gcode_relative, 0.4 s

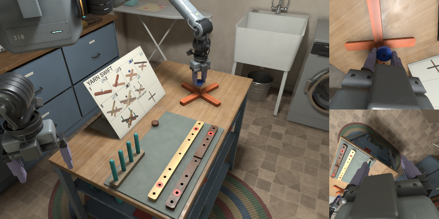R 660 -10 330, 0 0 -100, 0 -100 0, 94. L 109 683 103, 0 0 -100, 6 -100 0, 43. Base. Camera 1119 132 789, -75 26 -61, 35 94 -3

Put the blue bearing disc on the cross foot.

T2 G91 G1 X-9.0 Y13.7 Z-11.2 A0.0 B0.0 C0.0 S32.8
